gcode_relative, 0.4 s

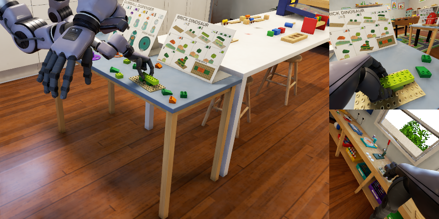R 574 -363 346, -3 -14 -99, 9 -99 13, 96, tips 15 -12 123, 26 105 124, 5 106 125, -16 106 122, -40 102 103. L 370 415 44, 43 -17 -89, -42 -91 -3, 30, tips 14 -22 124, 22 -67 126, 5 -67 125, -12 -43 55, -28 -40 51. Base. Camera 1041 -899 677, -34 80 -49, 90 42 6

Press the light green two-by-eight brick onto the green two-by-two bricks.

T2 G91 G1 X-9.2 Y14.8 Z27.8 A-0.1 B0.7 C4.0 S47.4
T2 M100 (thumb) 1.0 9.8 -0.3
T2 M100 (index) 1.2 -11.2 -0.9
T2 M100 (middle) 0.0 -11.1 0.2
T2 M100 (ring) -0.2 0.3 4.3
T2 M100 (little) 0.7 1.8 4.7
